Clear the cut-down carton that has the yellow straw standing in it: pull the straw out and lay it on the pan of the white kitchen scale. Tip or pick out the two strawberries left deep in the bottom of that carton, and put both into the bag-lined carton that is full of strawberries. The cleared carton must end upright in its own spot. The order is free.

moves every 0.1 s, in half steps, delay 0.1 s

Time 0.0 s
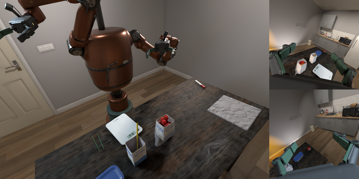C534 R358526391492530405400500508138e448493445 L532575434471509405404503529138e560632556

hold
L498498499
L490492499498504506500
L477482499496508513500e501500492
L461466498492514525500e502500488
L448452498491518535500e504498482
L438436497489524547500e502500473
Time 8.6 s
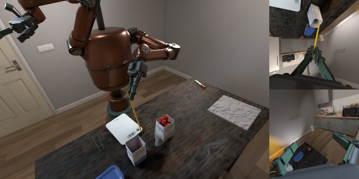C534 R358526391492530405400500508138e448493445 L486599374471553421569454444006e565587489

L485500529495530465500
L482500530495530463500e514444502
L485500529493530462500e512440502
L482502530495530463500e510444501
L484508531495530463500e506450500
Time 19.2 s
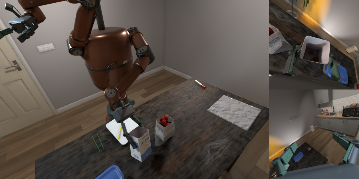C534 R358526391492530405400500508138e448493445 L496640342550560438441471425081e514578453

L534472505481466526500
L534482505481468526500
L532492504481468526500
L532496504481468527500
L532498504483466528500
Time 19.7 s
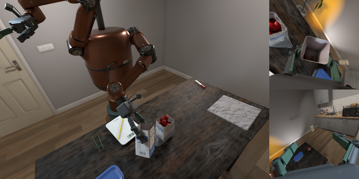C534 R358526391492530405400500508138e448493445 L502635343552562441465452419079e517579454

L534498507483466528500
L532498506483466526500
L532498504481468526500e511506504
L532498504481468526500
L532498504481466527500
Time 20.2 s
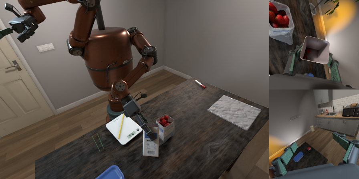C534 R358526391492530405400500508138e448493445 L510635344553565446501436423079e520582456

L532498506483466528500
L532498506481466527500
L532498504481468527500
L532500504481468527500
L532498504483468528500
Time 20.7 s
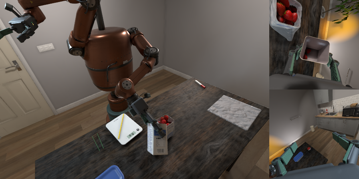C534 R358526391492530405400500508138e448493445 L517635344552569450530430435079e522584457

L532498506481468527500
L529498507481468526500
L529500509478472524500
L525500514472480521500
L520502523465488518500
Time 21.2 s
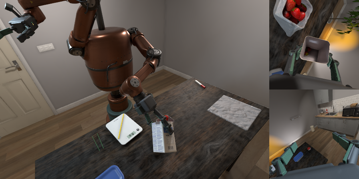C534 R358526391492530405400500508138e448493445 L524635346549572451560431459079e528589461

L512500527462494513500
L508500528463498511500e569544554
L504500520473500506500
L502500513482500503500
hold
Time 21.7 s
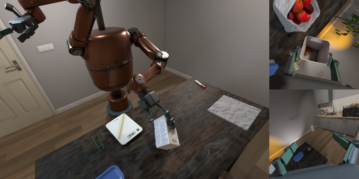C534 R358526391492530405400500508138e448493445 L526635351545562436567429479079e541597471

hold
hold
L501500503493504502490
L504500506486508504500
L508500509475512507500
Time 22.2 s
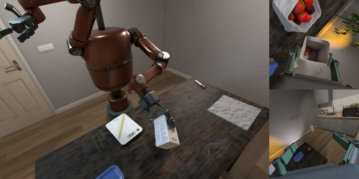C534 R358526391492530405400500508138e448493445 L526635351545560434568429481079e542598471

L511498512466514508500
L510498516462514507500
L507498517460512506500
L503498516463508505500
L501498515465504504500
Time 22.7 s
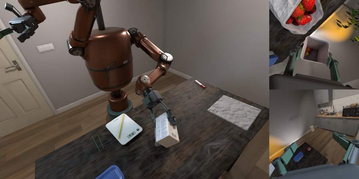C534 R358526391492530405400500508138e448493445 L528635354535543417570429493076e552609486

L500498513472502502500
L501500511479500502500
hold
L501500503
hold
